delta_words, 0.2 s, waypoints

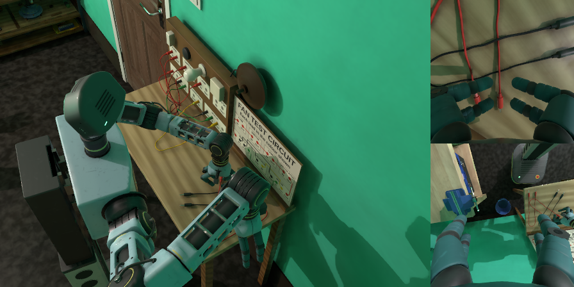R 82 946 479, 0 100 0, -39 0 92, 112, tips 19 -66 131, 19 66 131, -19 66 131, -19 -66 131. L 37 1350 907, -2 100 -8, -98 -1 19, 24, tips 19 20 109, 19 -20 109, -19 -20 109, -19 20 109. Base. Camera 1382, 1 77 63, 100 -2 0

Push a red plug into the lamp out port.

R right 0 tipaway 0 L right 7 down 14 away 8 ccw 2 open 1t500501500i500499500m500499501r500501500 B500500500
